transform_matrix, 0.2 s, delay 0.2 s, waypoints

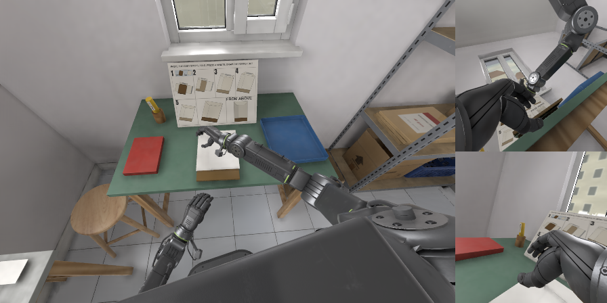R 603 -42 89, 32 62 -72, 84 16 52, 40, tips 13 13 105, 18 65 105, 3 66 105, -10 66 102, -23 68 92. L 353 -17 18, 62 -69 -37, -25 28 -93, 29, tips 13 -19 105, 18 -60 105, 3 -60 106, -11 -61 102, -23 -62 92. Base. Camera 123 -21 633, 57 -17 -80, -28 -96 0
right matrix: -0.438 0.839 0.324 0.603 0.770 0.163 0.617 -0.042 0.465 0.520 -0.717 0.089; gripper: 0.040; thumb: 0.013 0.013 0.105; index: 0.018 0.065 0.105; middle: 0.003 0.066 0.105; ring: -0.010 0.066 0.102; little: -0.023 0.068 0.092
left matrix: -0.745 -0.246 0.620 0.353 -0.667 0.282 -0.689 -0.017 -0.006 -0.927 -0.374 0.018; gripper: 0.029; thumb: 0.013 -0.019 0.105; index: 0.018 -0.060 0.105; middle: 0.003 -0.060 0.106; ring: -0.011 -0.061 0.102; little: -0.023 -0.062 0.092
base: 0.000 0.000 0.000

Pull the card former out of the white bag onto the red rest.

right matrix: -0.228 0.911 0.344 0.632 0.798 -0.028 0.602 -0.056 0.558 0.412 -0.721 0.090; gripper: 0.041; thumb: 0.013 0.013 0.104; index: 0.018 0.066 0.105; little: -0.023 0.069 0.092
left matrix: -0.745 -0.246 0.620 0.353 -0.667 0.283 -0.689 -0.018 -0.006 -0.927 -0.375 0.019; thumb: 0.013 -0.019 0.104; middle: 0.004 -0.060 0.105
